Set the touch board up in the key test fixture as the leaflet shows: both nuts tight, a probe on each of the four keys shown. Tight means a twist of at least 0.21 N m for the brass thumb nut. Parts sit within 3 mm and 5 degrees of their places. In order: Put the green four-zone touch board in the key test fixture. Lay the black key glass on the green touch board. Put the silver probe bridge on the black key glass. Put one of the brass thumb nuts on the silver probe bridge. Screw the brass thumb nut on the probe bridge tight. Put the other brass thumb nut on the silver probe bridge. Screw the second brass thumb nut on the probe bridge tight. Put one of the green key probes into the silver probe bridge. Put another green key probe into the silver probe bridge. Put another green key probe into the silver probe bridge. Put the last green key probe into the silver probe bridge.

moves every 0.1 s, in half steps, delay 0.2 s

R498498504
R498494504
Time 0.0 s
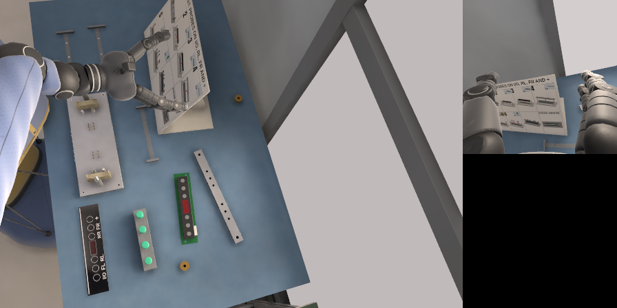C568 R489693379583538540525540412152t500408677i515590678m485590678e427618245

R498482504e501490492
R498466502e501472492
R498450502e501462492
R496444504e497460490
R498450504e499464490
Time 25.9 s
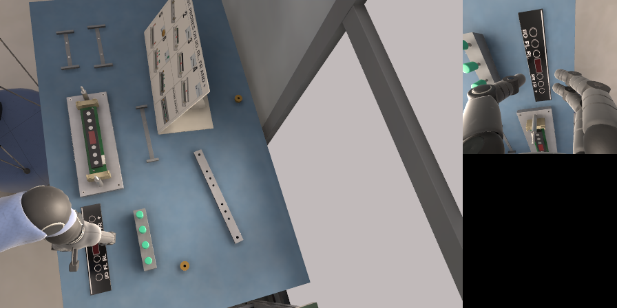C568 R440760282500600500400500495054t500461677i515538678m485537678e341657244

R505556493500476498500
R504556496500478498500
R500544498500486498500e508512501
R498532502e506506501
R500516502
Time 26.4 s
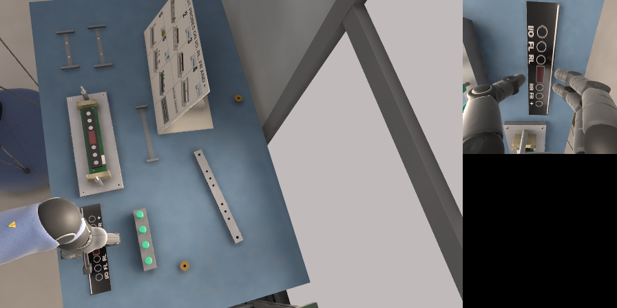C568 R441775280499600500403499476054t500461677i515538678m485537678e344661244

R498508502500500500500
hold
hold
R498498502t500501500i500499500m500499500
Rt500505500i500495500m500495500
hold
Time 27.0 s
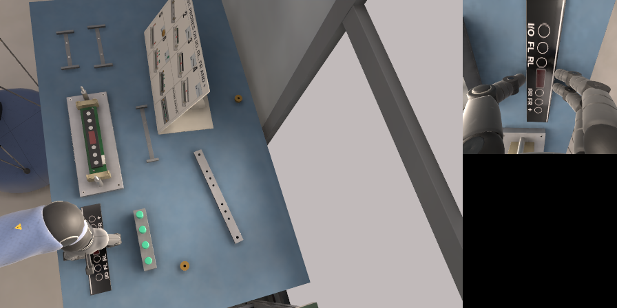C568 R441777280500600500403500476054t500461676i515538678m485537678e344661244

Rt500505500i500495500m500495500
Rt500505500i500501500m500501500
Rt500501500i500499500m500499500
Rt500506499i500495499m500495499
Rt500504499
Rt500505499i500495499m500494499
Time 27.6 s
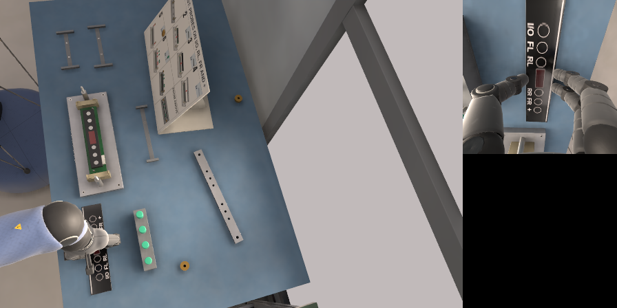C568 R441777280500600500403500476044t500467676i515533678m485533678e344661244

Rt500505499i500494499m500494499
Rt500505499m500495499
Rt500505499i500495499m500495499
Rt500505499i500495499m500494499
Ri500494499
Rt500506498i500493499m500493499
Rt500507498
Rt500508497i500492498m500492498
hold
R498498502t500510497i500491498m500491498
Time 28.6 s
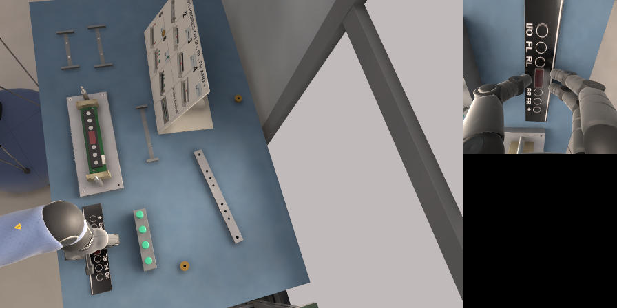C568 R441777280499600500403499476034t500472675i515529678m485529678e344661244

hold
hold
R500496502
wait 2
R498494502
hold
R498492502
hold
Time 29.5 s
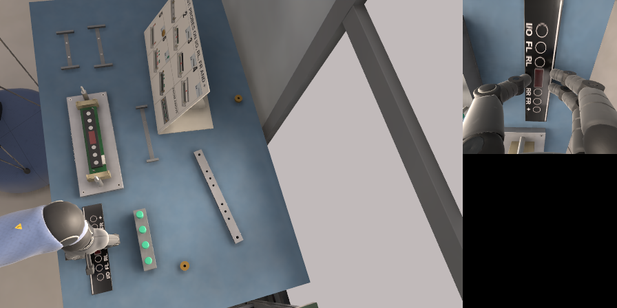C568 R441777280499600500403499476034t500472676i515528678m485528678e344661244

R498490504
R498490502
R498488502
R496488502
R498488502
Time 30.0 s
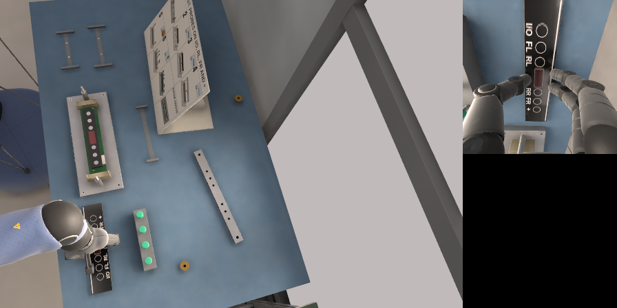C568 R441776280500600500403500476034t500472676i515528678m485528678e344661244

R498492502
hold
hold
R498494502
R498486502
R498476502
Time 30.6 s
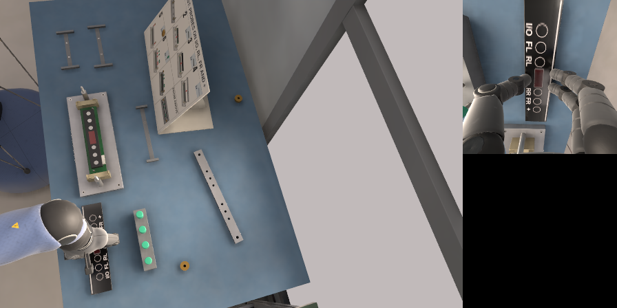C568 R441775280500600500403500476034t500472676i515528678m485528678e344660244

R498462502500504500500
R498450502500508500500
R499436506500516500500
R497428510500526500500e494476503
R496430520498534500500e500476504
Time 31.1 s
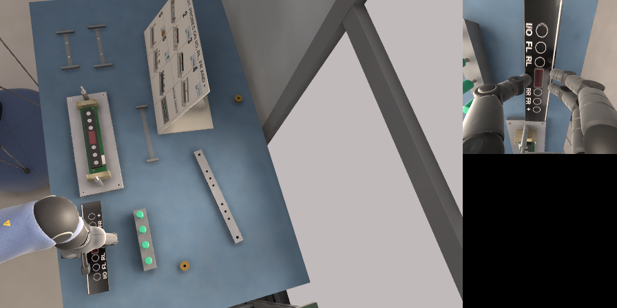C568 R441764281500600500402500482034t500472676i515528678m485528678e342659244

R495434529498540500500e503474506
R495448537500544500500e509472509
R494456539500546502500e511468511
R494466541500546502500e513472511
R494470541500546500500e511480509
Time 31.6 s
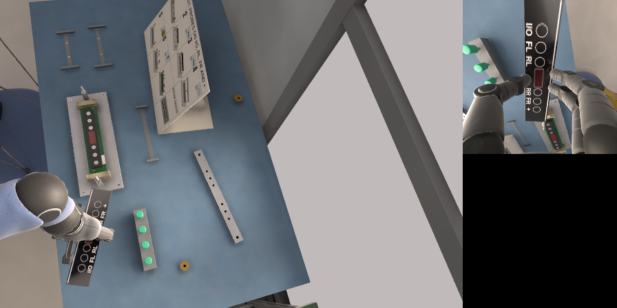C568 R440750288500600500402500520034t500472676i515528678m485528678e342651246

R492476541500546500500e509484507
R492478543500546500500e511486507
R490480545500546500500e513490507
R492482545500544500500e513492507
R492484545500544500500e515496507
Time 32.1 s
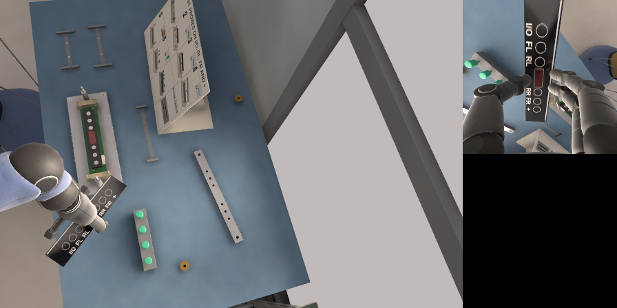C568 R439744299500600499419501559034t500472676i515528678m485528678e345645248

R492486545500546500500e513490507
R492488545502546500500e511472513
R492488547502546500500e511468515
R490488547500546500500e515480513
R490492545500546500500e515492509
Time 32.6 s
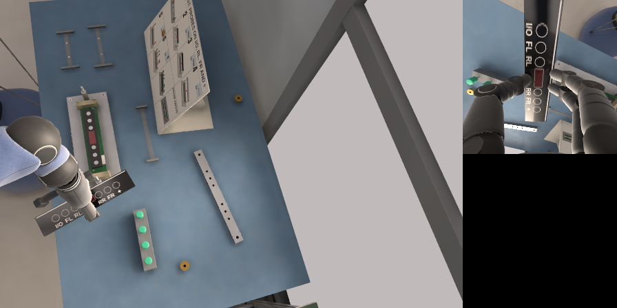C568 R437742310500600499451501587034t500472676i515528678m485528678e349639251

R492494547502544500500e517496508
R492494547502546500500e517496508
R492492547500546500500
R490492547500546500500
R490492547500546500500
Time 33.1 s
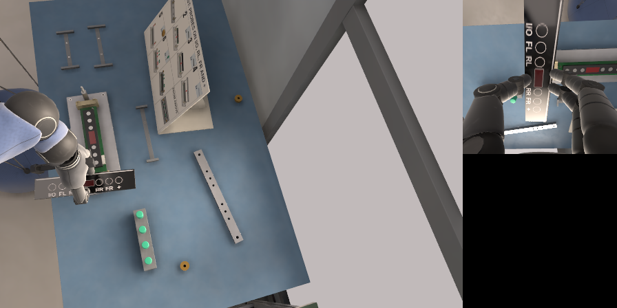C568 R436741322500600499492501600034t500472676i515528678m485528678e354636255

R490494545500546500500
R492494547500544500500e519490512
R492494547502544500500e517490512
R492492547502546500500e517494512
R490494547500546500500e521498512
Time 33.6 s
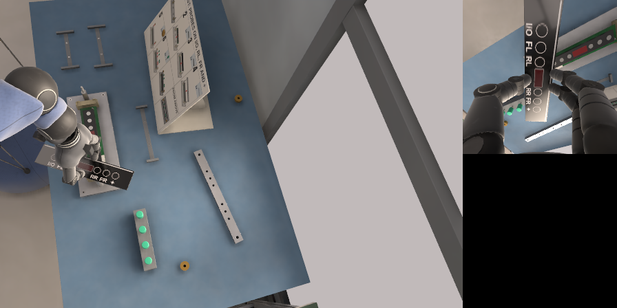C568 R434740334500600499534501594034t500472676i515528678m485528678e361632259

R492496547500546500500e521498510
R492498547500546500500e523494514
R490500547500546500500
R491500549500546498500
R491502553502544498500
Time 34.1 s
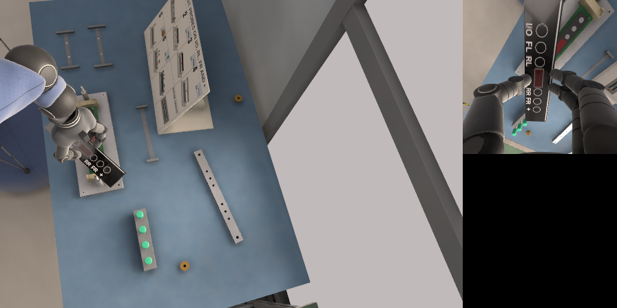C568 R432740346499600499570501571034t500472676i515528678m485528678e368630264

R489508555502544500500e530498521
R489516557500542500500
R490524559500538500500
R490536547502530500500
R493544531502522500500
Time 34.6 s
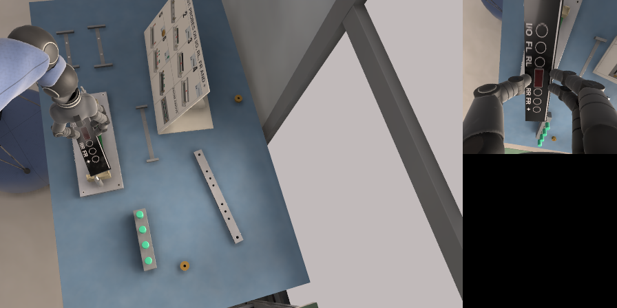C568 R430744361500600499592501538034t500472676i515528678m485528678e379629272

R496544516502514500500e521524506
R497536506
R498524502500502498500
R498514502
R498504502500500500500
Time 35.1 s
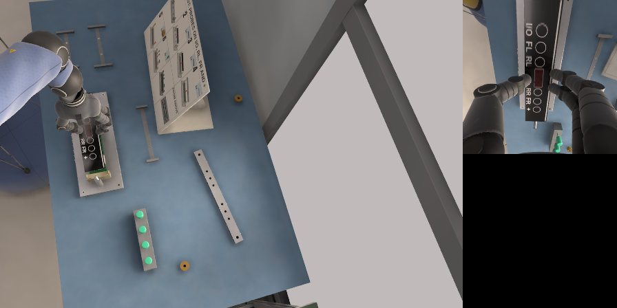C568 R430755365500600499596500527034t500472676i515528678m485528678e385634274

hold
hold
R496510502500500498500
R496522502
R496528500502502496500
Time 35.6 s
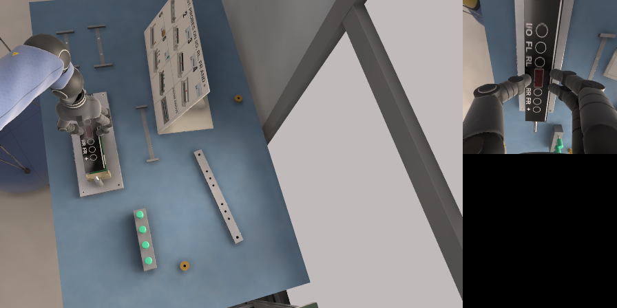C568 R430757365500600500596500527034t500472676i515528678m485528678e386635274

R498526500
R498524500
R498520504
R498514504
R498508502e500504498
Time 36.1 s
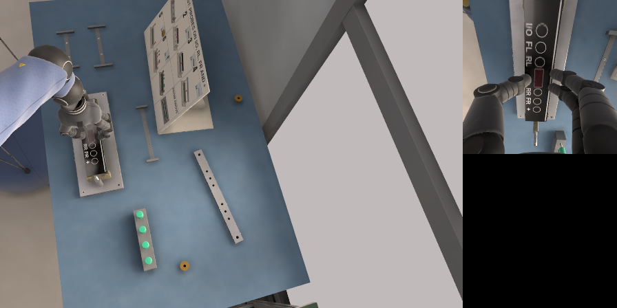C568 R430765364502600500597498526034t500472676i515528678m485528678e387640273

hold
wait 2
R496500502i500491497m500491497
Rt500506498i500495498m500495498
Rt500498500i500502500m500502500
Rt500492501i500507500m500507500
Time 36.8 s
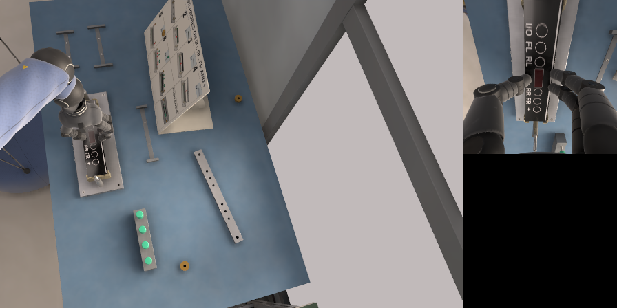C568 R430766364502600500596498526034t500472675i515529678m485529678e388640273

Rt500490501i500508500m500508500
Rt500490501
Rt500492501m500502500
Rt500495501
R498494502t500500501
R498486502t500503500i500499501
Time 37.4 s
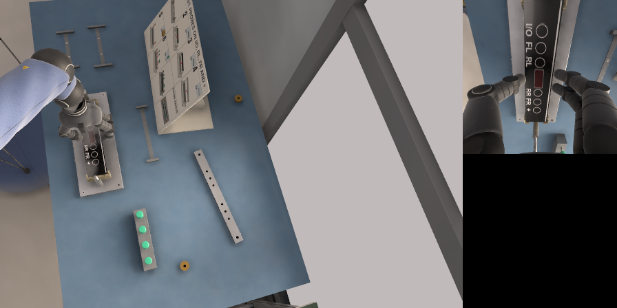C568 R429766364502600500596498526054t500460677i515536678m485536678e388640273

R498474502
R502464502
R508458499500500498500
R526462494499500494500
R543472486497498488500e485490491
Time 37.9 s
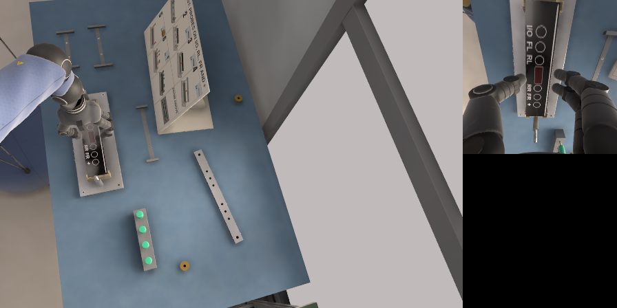C568 R430760364502600500596497526051t500462677i515536679m485536678e385637272

R564480476496498476500e481496488
R580486470494498462500e478508482
R593492465491496453500e477520474
R603496460489494449500e484532475
R608500457488494457500e490534477
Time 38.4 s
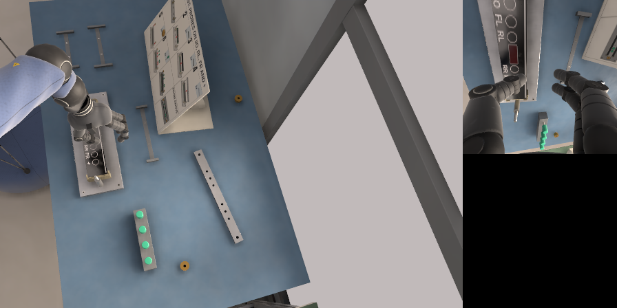C568 R449755357527596497593475529051t500462677i515535679m485536678e381637269

R610502457489494469500e499532486
R614502457490494479500e505528493
R614502457493494487500e510524499
R614502457493494493500e516520504
R614502457494494499500e525520512
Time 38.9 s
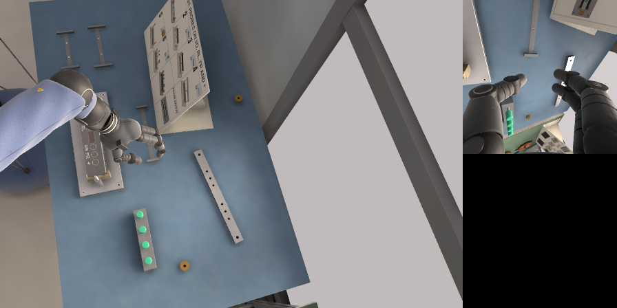C568 R480756344549587491583457537051t500462677i515535679m485536678e382643268

R616502457497492514500e545508534
R616500457501492530500e564496556
R605500464503494536500e577496573
R586502470506496538500
R574500473506498538500
